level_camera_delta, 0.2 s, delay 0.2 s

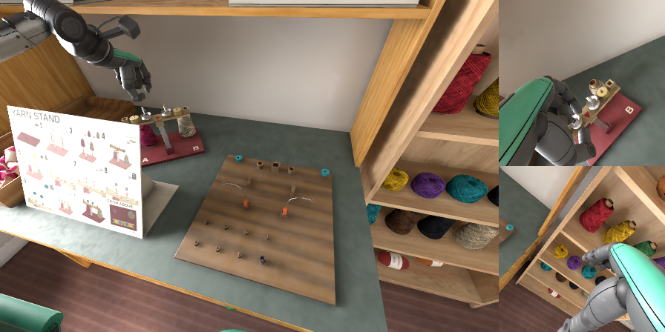R 428 73 139, -1 100 0, 21 0 98, 96, tips 15 -12 123, 21 106 124, 4 106 125, -13 107 122, -28 104 102. L -283 232 514, 7 100 6, 0 6 -100, 11, tips 17 -28 106, 17 -66 108, 6 -43 74, -10 -40 66, -22 -39 60. Base. Head 12 39. Camera 508, -1 70 72, 100 2 0

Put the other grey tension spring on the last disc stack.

R500500500t500500500i500500500r500500500 L573499421498539500499t500499500i500500500m500500500r500501501l500500499 B500500500 E501500
